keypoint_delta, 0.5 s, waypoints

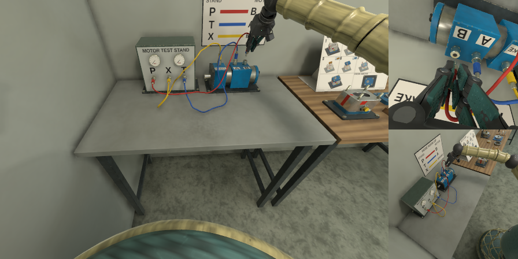R 282 242 853, -6 83 55, -100 -2 -7, 9. Camera 1322, 0 70 72, 100 0 0

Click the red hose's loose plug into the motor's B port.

R500505502492498500508499502
